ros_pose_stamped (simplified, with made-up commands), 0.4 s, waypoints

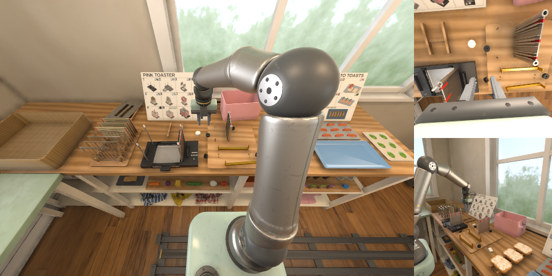R 501 162 1008, 0 0 -100, 2 -100 0, 34. Base. Camera 9 150 1480, 64 0 -77, 0 -100 0
pose: {position: {x: 0.5015, y: 0.1623, z: 1.0084}, orientation: {x: -1.000, y: -0.009, z: -0.002, w: 0.002}}
gripper: {position: 0.0336}
base: {forward: 0.0000, left: 0.0000, turn_left: 0.000}

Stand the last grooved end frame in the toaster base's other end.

pose: {position: {x: 0.5808, y: 0.0240, z: 0.9955}, orientation: {x: -1.000, y: -0.001, z: -0.001, w: 0.003}}
